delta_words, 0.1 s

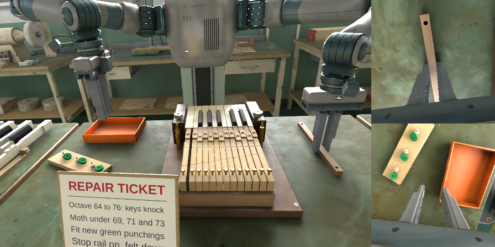R -252 266 626, 0 100 0, 7 0 100, 35. L 347 373 547, -1 100 0, -100 -1 7, 15. Camera 372, -3 45 89, 100 7 0

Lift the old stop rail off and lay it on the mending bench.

R right 0 tipaway 0 L left 1 tipaway 0 open 16
